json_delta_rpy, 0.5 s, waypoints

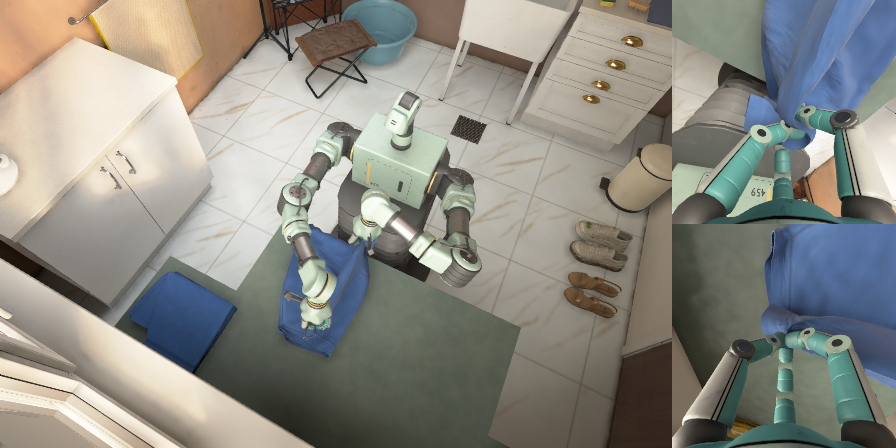R 643 12 922, 20 0 -98, -90 39 -18, 2, tips 0 -4 146, 9 5 140, -9 8 148. L 331 20 964, 0 -11 -99, 87 -49 5, 17, tips 0 16 143, -18 9 134, -10 -9 141. Base. Camera 930 237 2183, -44 -23 -87, -47 88 0

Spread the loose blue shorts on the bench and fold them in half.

{"right": {"position": {"x": 3.8, "y": -25.9, "z": -26.1}, "rotation": {"roll": 0.0, "pitch": 0.1, "yaw": 0.8}, "grip": 0.21, "thumb": {"thumb_x": 0.0, "thumb_y": 29.0, "thumb_z": -21.6}, "index": {"index_x": -20.4, "index_y": -11.7, "index_z": -15.5}, "middle": {"middle_x": 35.9, "middle_y": -24.3, "middle_z": -34.5}}, "left": {"position": {"x": 0.0, "y": -34.2, "z": -39.4}, "rotation": {"roll": -1.5, "pitch": 0.3, "yaw": 2.7}, "thumb": {"thumb_x": 0.0, "thumb_y": -20.2, "thumb_z": -12.6}, "index": {"index_x": -11.3, "index_y": 7.4, "index_z": -14.2}, "middle": {"middle_x": 20.8, "middle_y": 14.6, "middle_z": -16.4}}, "base": {"forward": 0.0, "left": -0.1, "turn_left": 0.0}}
